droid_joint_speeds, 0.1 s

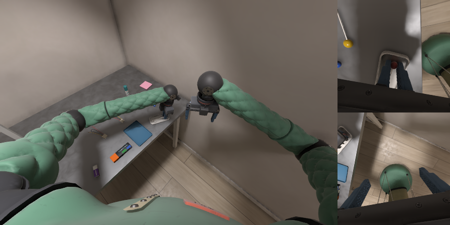R joints 44 35 -55 132 63 -116 79, 536 -87 229, 0 0 -100, 0 -100 0, 110. L joints 47 32 -69 101 54 -101 1, 680 107 19, -9 15 -98, -87 -49 0, 14. Torso joints 757. Camera 138 9 759, 61 8 -79, 13 -99 0

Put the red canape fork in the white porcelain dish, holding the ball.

[0.00, 0.00, 0.00, 0.00, 0.00, 0.00, 0.00, 0.00, 0.01, 0.00, -0.01, 0.00, 0.00, 0.00, -0.03, 0.73, 0.000]
